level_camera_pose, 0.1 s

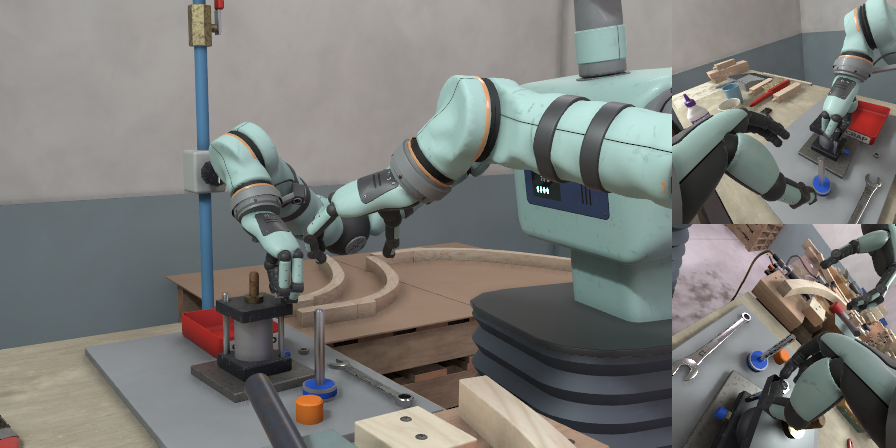R -65 236 894, 0 100 0, 45 0 -89, 3, tips 18 27 90, 16 48 90, 6 37 59. L 19 146 779, -7 82 57, 99 0 11, 60, tips 12 -3 105, 20 -75 105, 6 -76 105. Base. Camera 346, 0 15 99, 100 0 0
R484559473500600500545500411003t500500500i500500500m500500500 L505536445493582557599500511060t500500500i500500500m500500500 B500500500

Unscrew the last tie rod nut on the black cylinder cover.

R483559473500600500545500411007t498498500i500504500 L505537445493582557599500511060
